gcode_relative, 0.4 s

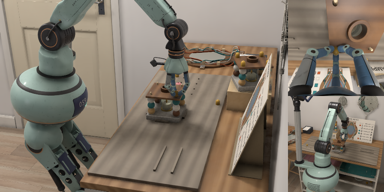R 493 -56 920, -1 0 -100, 51 86 0, 12, tips 0 -14 145, 11 7 146, -13 7 146. Base. Camera 832 -1617 1640, -26 87 -42, 96 27 -3

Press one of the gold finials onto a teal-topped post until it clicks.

G91 G1 X-0.1 Y0.0 Z-14.3 A0.0 B0.0 C0.0 S13.4
